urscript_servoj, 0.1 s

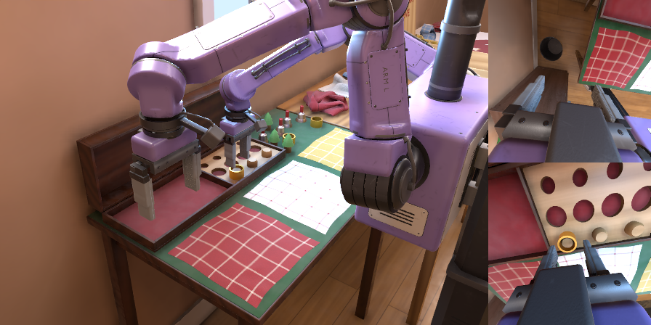R joints 123 -9 42 72 -15 -72 71, 526 46 75, 0 0 -100, 0 -100 0, 52. L joints 170 -11 -51 113 40 -82 -32, 329 476 268, 0 0 -100, 0 -100 0, 94. Torso joints 650. Base. Camera -137 888 692, 52 -69 -51, -79 -61 0
servoj([2.1515, -0.1606, 0.7361, 1.2582, -0.2567, -1.2565, 1.2373]) # right
rq_move(115) # right
servoj([2.9626, -0.1942, -0.8860, 1.9744, 0.6924, -1.4395, -0.5603]) # left
rq_move(0) # left
set_torso([0.650])
set_base([0.000, 0.000, 0.0000])

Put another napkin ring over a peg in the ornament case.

servoj([2.2339, -0.0495, 0.7224, 1.3747, -0.2566, -1.2576, 1.1977]) # right
servoj([2.9634, -0.1961, -0.8852, 1.9752, 0.6928, -1.4400, -0.5594]) # left
set_base([0.000, 0.000, -0.0004])
